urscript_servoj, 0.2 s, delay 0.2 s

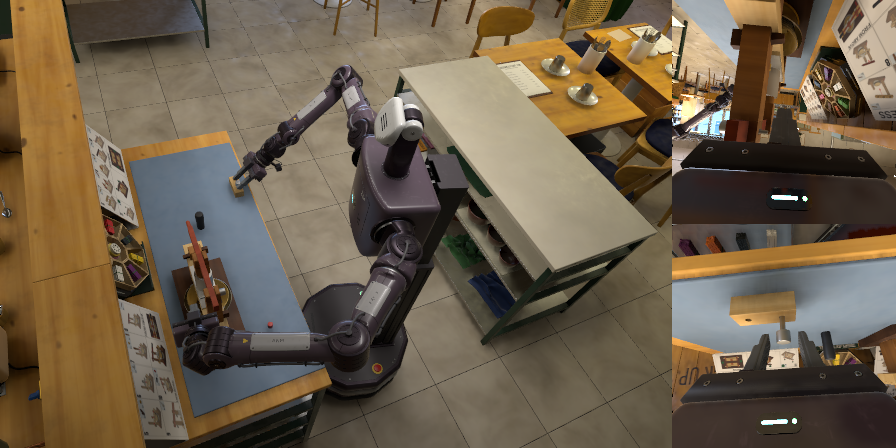R joints 36 91 -79 106 -3 -5 80, 483 -411 77, 68 18 -71, -26 97 0, 40. L joints 97 56 -107 70 -40 59 51, 614 239 292, 14 -86 -50, 98 19 -4, 0. Torso joints 738. Base. Camera 481 858 1490, -20 -58 -79, -98 15 13
servoj([0.6258, 1.5851, -1.3757, 1.8540, -0.0469, -0.0842, 1.4025]) # right
rq_move(163) # right
servoj([1.6910, 0.9827, -1.8605, 1.2202, -0.6987, 1.0263, 0.8959]) # left
rq_move(255) # left
set_torso([0.738])
set_base([0.000, 0.000, 0.0000])

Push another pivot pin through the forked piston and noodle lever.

servoj([0.6278, 1.5849, -1.3732, 1.8558, -0.0556, -0.0901, 1.4013]) # right
rq_move(255) # right
servoj([1.6908, 0.9819, -1.8608, 1.2193, -0.6987, 1.0268, 0.8958]) # left
rq_move(254) # left
set_base([0.000, 0.000, -0.0001])
